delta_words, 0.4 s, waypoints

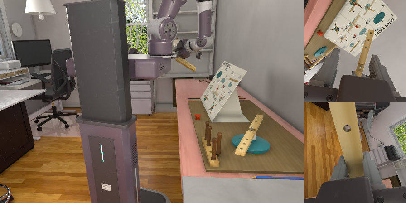R 109 99 1229, -69 32 65, 14 -82 56, 29. L -56 156 1396, 89 42 -20, 46 -77 45, 56. Base. Camera 472, -1 30 95, 100 4 0

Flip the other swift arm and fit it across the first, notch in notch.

R right 76 down 5 near 73 tipnear 4 cw 17 tipright 19 close 8 L left 42 down 33 near 18 tipaway 15 ccw 7 tipleft 20 B500500500
